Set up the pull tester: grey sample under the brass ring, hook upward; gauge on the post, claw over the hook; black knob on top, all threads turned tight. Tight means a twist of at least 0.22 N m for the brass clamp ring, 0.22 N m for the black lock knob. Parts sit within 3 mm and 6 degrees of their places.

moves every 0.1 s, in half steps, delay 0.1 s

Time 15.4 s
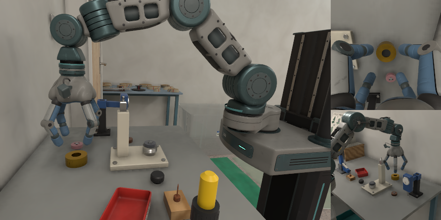C514 R437554376500600500414500551073t500454657i547500657m500546657r454500657e505469387

R500554500
R498550499
R500542500
R501534498
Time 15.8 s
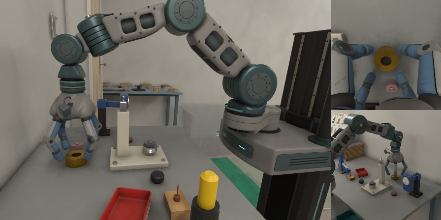C514 R437565376500600500414500551073t500454657i547500657m500546657r454500657e503472387

R500518500
R500506500
hold
hold
Rt500505500i494500500m500494500r506500500
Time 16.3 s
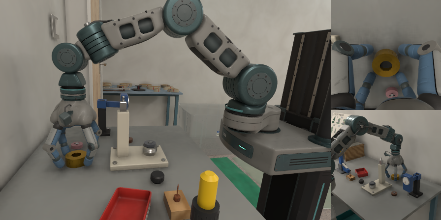C514 R437568376500600500414500551073t500454657i547500657m500546657r454500657e502474386

Rt500511500i488500500m500488500r512500500
Rt500511500i488500500r512500500
Rt500510500i489500500m500490500r510500500
Rt500502499i494500498m500495498r505500498
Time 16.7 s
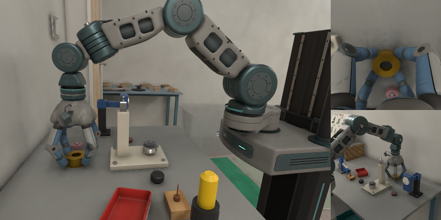C514 R437568376500600500414500551053t500465658i536500658m500536658r464500658e502474386

Rt500507497i486500495m500487495r513500495
Rt500513495i478500491m500478491r521500491
Rt500513495i478500491r521500491
hold
Rr520500492
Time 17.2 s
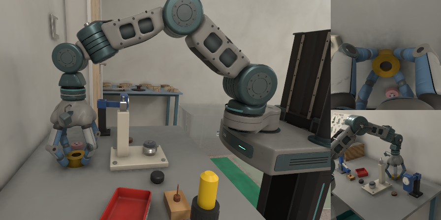C514 R437568376500600500414500551050t500465656i535500657m500535657r466500657e502474386

hold
hold
R500470500e510496498
R500440500
R502412501
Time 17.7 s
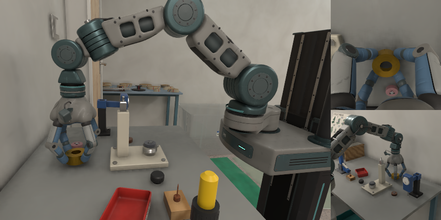C514 R437564376500600500414500551050t500466656i535500657m500534657r466500656e503473386

R503398503
R506390502
R514392504
R524394506
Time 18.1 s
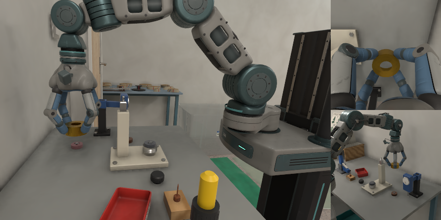C514 R438543376500600500414500551050t500466656i535500657m500534657r466500656e508467388

R533398509
R547406513
R563416516
R578430520
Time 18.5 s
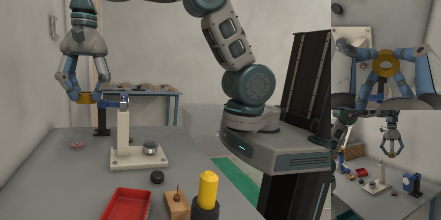C514 R448520379500600500414500551050t500466656i535500657m500534657r466500656e520457390

R588446522
R597464523e597468495
R602482526
R602506526
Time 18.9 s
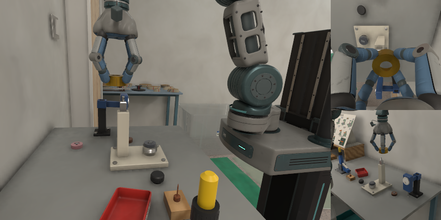C514 R465512383499600499414500551050t500466656i535500657m500534657r466500656e535451391

R596530525
R578560520
R557582513
R533598509
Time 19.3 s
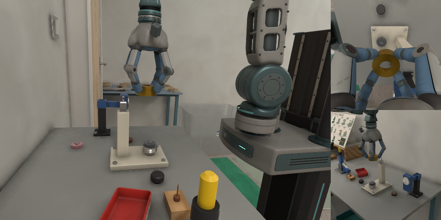C514 R485524388500600499414500551050t500466656i535500657m500534657r466500656e556447389

R516602504
R506598502
R502588501
R500570500
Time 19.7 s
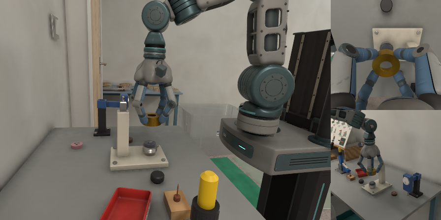C514 R487543389500600500414500551050t500466656i535500657m500534657r466500656e553448389

R500552500
R500540500
R500534500
R500520500
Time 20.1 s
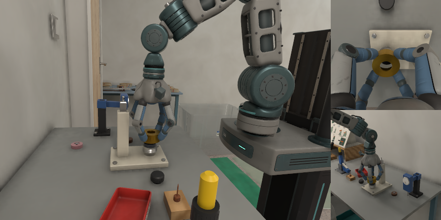C514 R487554389500600500414500551050t500466656i535500657m500534657r466500656e547449389

R500506500
hold
hold
R498502499
R498504499
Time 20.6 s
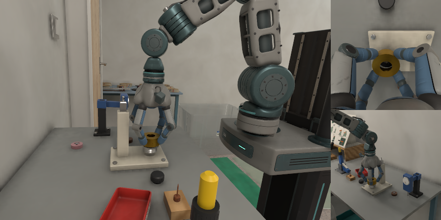C514 R487556389500600500414500551050t500466656i535500657m500534657r466500656e546449389

R497508501
R497510501
R500510500
R500508500
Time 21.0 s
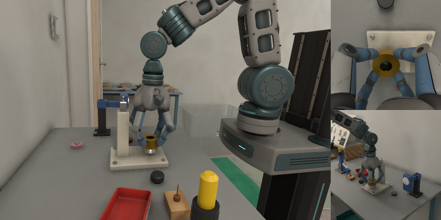C514 R486558389500600500414500551050t500466656i535500657m500534657r466500656e544450389

R500506500
R500504500
hold
hold
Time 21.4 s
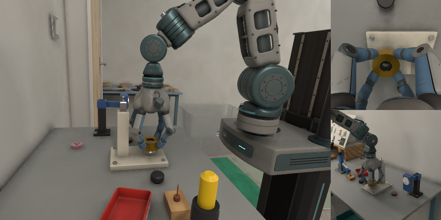C514 R486559389500600500414500551049t500466656i534500657m500534657r466500656e543450389

R502500501t500506498i489500496m500489496r510500497
R504498500t500500501i499500500m500501500r499500500
R513498499t500498500i502500500m500502500r498500500
R524498499t500496500i504500500m500504500r496500500
R531498515i504500500r496500500
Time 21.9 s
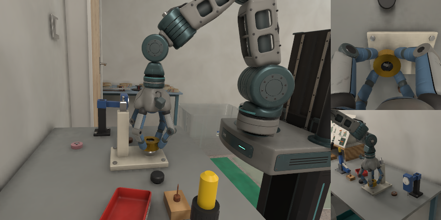C514 R488559389500600500414500551056t500465656i537500657m500539657r464500657e544450389

R525500532m500499499
R493502538i497500499m500496499
R458502532i489500498m500497499
R448504495i482500497m500499500
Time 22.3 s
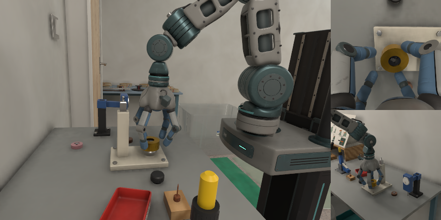C514 R488559393499600499414500550060t500461656i554500659m500540657r461500657e546449390

R467502454i482500497
R499500435t500502500i496500498
R536502446t500506499i499500499m500494499r506500499
R563502483t500506498i497500498m500489497r517500496
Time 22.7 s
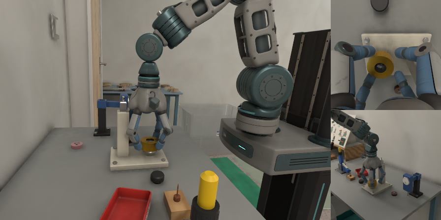C514 R485559386501600500414501551063t500458657i539500656m500540657r453500658e541450389

R566502523t500499500i503500501m500501500r505500499
R548504551t500497501r499500500
R516504555i505500502m500485498
R464504544m500483498r496500501
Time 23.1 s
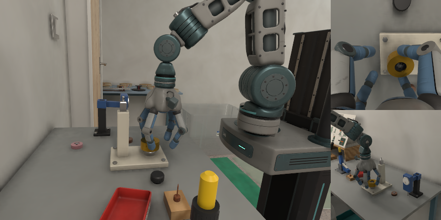C514 R494559392499600499413500550072t500458657i551500658m500548658r460500657e550448390

R431504530i491500500m500487498e440516509
R433504494i483500498m500496499
R464502452i482500498m500502500
R501500435m500505501
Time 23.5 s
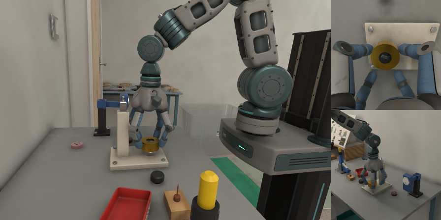C514 R484559392501600499414501551066t500453658i544500658m500538656r458500657e542451390

R538502446t500506499i499500500
R565500484t500502500i503500501
R565500525i504500500r506500499
R545502554i503500500m500489498
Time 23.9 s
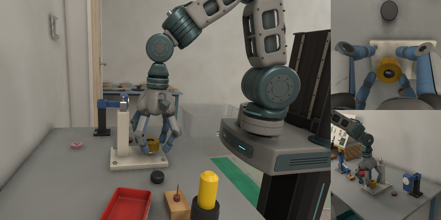C514 R492559387499600500414499551081t500458657i541500657m500558659r457500658e550449388

R511504557t500499500m500481498r501500500
R462504543m500482497
R431502530i491500499m500487498
R432504495i484500499m500495499
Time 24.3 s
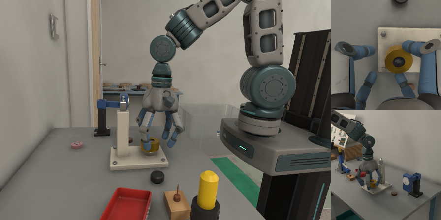C514 R490559393499600499413500550064t500457657i557500659m500540657r458500657e548449390

R462504451i482500498m500503501
R500500433t500504500m500505501
R538500446t500506499i499500500m500505501
R565500486t500502499i503500500
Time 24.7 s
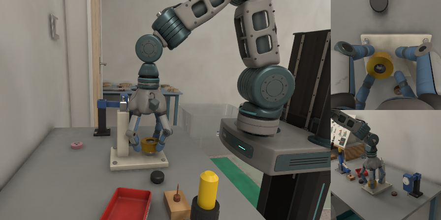C514 R485560386501600500414500551065t500457658i538500657m500540657r452500658e541451388

R565500525i504500501r507500499
R545504554t500499500m500490498r503500499
R513504557m500480498r501500500
R464504544m500482498
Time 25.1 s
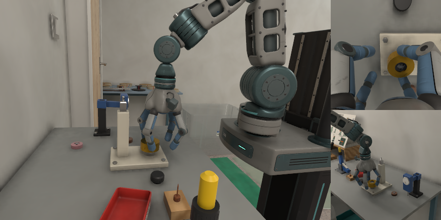C514 R494560391499600499414499551075t500458657i547500658m500552658r458500657e550449389

R432504537m500485497
R445504527i484500498m500496499
R482502512i482500497m500503501
R498498506i484500497m500506501
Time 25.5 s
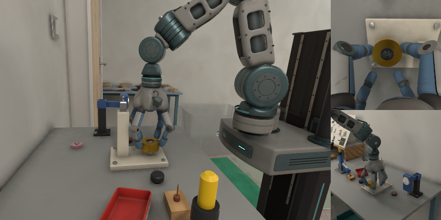C514 R485560396501600499414501551064t500454658i550500659m500537656r458500658e542450392

R498500506t500504500i483500497
R497500501t500505500i482500496
R487500473i482500496
R480500444t500507499i482500495
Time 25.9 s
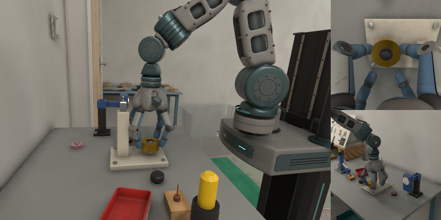C514 R485560395501600500414501551070t500453658i546500658m500542657r458500658e541450392

R503500432t500509499i486500496
R538502446t500510498i501500500
R565500484t500502499i509500502
R565500525t500498500i510500503r507500499
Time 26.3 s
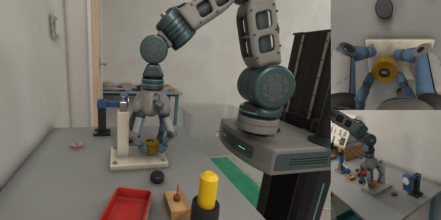C514 R488560384500600500414500551067t500461657i533500655m500547658r454500658e543450388

R544504555t500496501i507500502m500489499r503500499
R512504559i504500501m500480498
R464504544m500481498r499500500
R430502531i491500499m500486498r499500500
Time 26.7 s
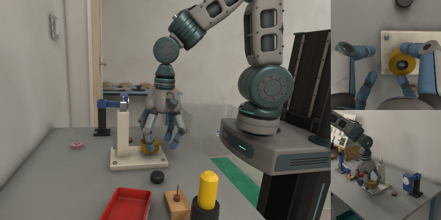C514 R494560392500600499413500550068t500458658i554500658m500545658r458500657e550448390

R432504495i483500498m500497499
R462504451i483500498m500503501e472514479
R500500433t500505499m500505501
R538502446t500506499i499500500m500504501
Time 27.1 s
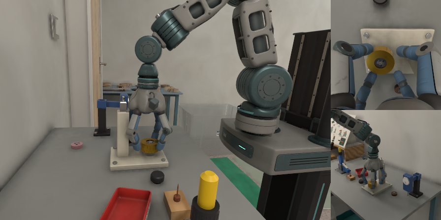C514 R483560388501600500414501551065t500455658i540500657m500539657r456500658e540451390

R560500486i503500500
R558500527t500500499i504500501m500501500r507500499
R541504552t500499500m500491499
R512504555t500499500m500483498r501500500
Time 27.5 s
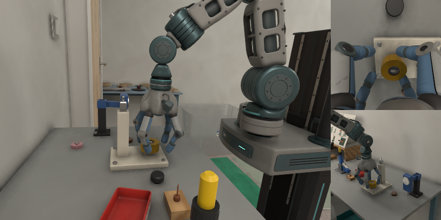C514 R493560388499600500414499551079t500458657i541500657m500556659r457500657e548449388

R470502541m500484497
R440502529i492500499m500487497
R439502496i485500498m500497499
R462500456i484500497m500503501
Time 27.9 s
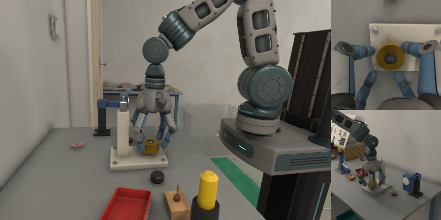C514 R486561394500600500414500551062t500457657i550500659m500538656r458500657e543450391

R502498438i492500498
R538500451t500505499i499500500m500504501
R559500488t500502500i503500501
R557500524r506500499
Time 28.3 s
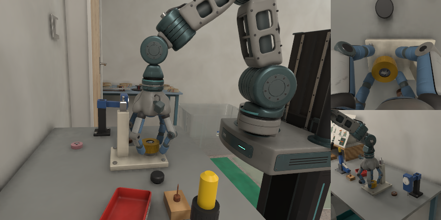C514 R488560384500600500414500551071t500457657i539500657m500547658r454500658e543450388

R539502551m500491498
R512500559m500482498r501500500
R469500543t500499500m500482497
R441502532502502501500m500487498
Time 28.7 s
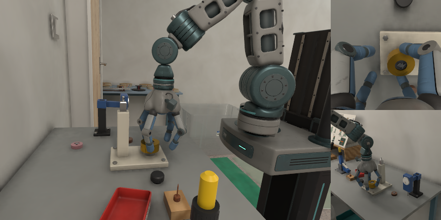C514 R493560392501600499413501549069t500458657i551500659m500546658r458500657e549449390

R448502504504496502500i487500498m500491498
R486500470503484499500i484500497m500501500
R503498467500470500500t500501500i488500498m500505501
R504500486500462500500i495500499m500506501
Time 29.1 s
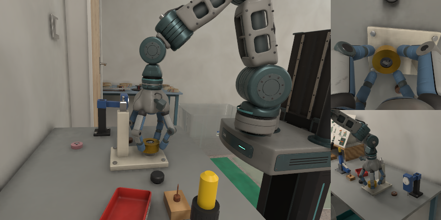C514 R486560390500600500409500542061t500457657i541500657m500537656r458500658e542450390

R500500500500474500500i501500501m500504501
R500500500499490502500i504500501
R500500500
R500500500
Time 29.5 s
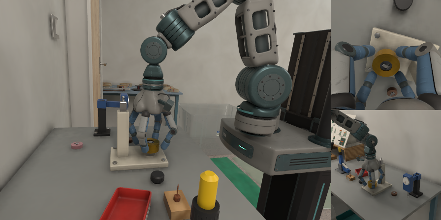C514 R486561389500600500404500527065t500458657i541500657m500542657r458500658e542450390

Rt500506500i494500500m500494500r506500500
Rt500512500i488500500m500488500r512500500
R499500502t500509500i492500500m500492500r509500500
Rt500508497i488500496m500488496r513500496
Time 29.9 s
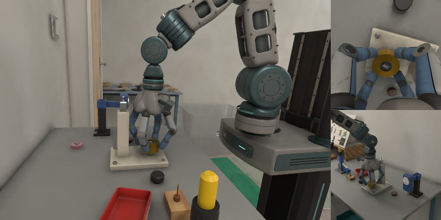C514 R486561389500600500404500527052t500465658i535500658m500536658r464500658e543450390

Rt500518492i472500487m500472487r528500487
Rt500528485i458500475m500458475r542500475
R499498502500502500500t500529485i456500473m500457474r543500474
R499496502500514500500m500457474
